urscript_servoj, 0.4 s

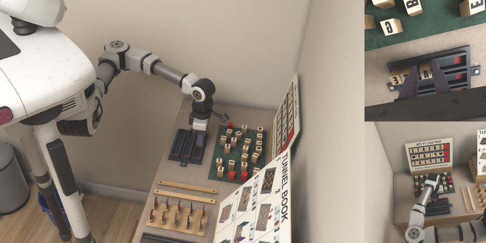R joints -45 92 94 122 91 86 155, 636 -111 39, 0 -1 -100, -78 -62 1, 25. Torso joints 620. Base. Camera -41 -838 966, 48 59 -65, 78 -63 0
servoj([-0.7926, 1.5984, 1.6373, 2.1261, 1.5798, 1.4936, 2.7048])
rq_move(197)
set_torso([0.620])
set_base([0.000, 0.000, 0.0000])

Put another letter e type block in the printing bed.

servoj([-0.7258, 1.6246, 1.5757, 2.1172, 1.5327, 1.5378, 2.6206])
rq_move(190)
set_torso([0.623])
